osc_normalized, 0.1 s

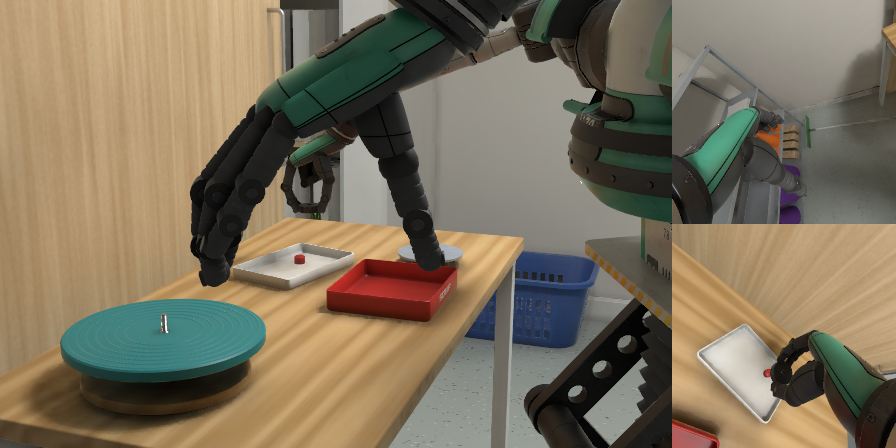R 392 -676 920, -2 1 -100, 92 -40 -2, 30, tips 16 24 124, 23 69 125, 6 70 125, -10 43 56, -22 42 51. L 405 437 1150, 0 0 -100, -100 0 0, 96, tips 15 12 123, 21 -106 124, 4 -106 125, -13 -107 122, -28 -104 102. Base. Camera 423 933 1292, -5 -97 -25, -100 5 -1

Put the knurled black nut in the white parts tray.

[-0.024, -0.063, -0.082, -0.004, -0.001, -0.100, 0.68, 0.000, 0.010, -0.003, 0.000, 0.000, 0.000, 0.000, -0.010, -0.005, 0.000, 0.000, 0.000, 0.000, 0.000, 0.000, 0.000, 0.000, 0.000, 0.000, 0.000, 0.000, -1.00, 0.000, 0.000, 0.000, 0.000, 0.000, 0.000, 0.000, 0.000, 0.000, 0.000, 0.000, 0.000, 0.000, 0.000, 0.000, 0.000, 0.000, 0.000]
